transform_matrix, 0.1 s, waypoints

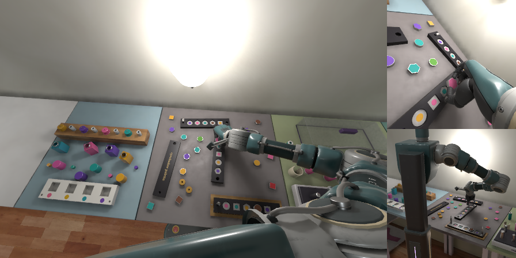R 454 -195 52, 0 0 -100, 99 12 0, 13, tips 17 27 107, 18 66 108, 7 45 63, -10 43 56, -22 42 51. Base. Camera 120 -17 752, 52 -9 -85, -17 -99 0
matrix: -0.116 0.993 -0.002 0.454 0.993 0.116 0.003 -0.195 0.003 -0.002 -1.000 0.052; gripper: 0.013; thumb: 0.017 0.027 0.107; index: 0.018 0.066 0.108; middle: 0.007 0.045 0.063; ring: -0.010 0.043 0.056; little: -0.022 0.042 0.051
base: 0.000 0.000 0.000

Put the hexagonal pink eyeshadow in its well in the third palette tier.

matrix: -0.202 0.979 -0.003 0.505 0.979 0.202 0.004 -0.169 0.004 -0.003 -1.000 0.053; gripper: 0.000; thumb: 0.018 0.032 0.105; index: 0.018 0.061 0.106; ring: -0.010 0.043 0.055; little: -0.021 0.042 0.051
base: -0.001 0.000 0.000
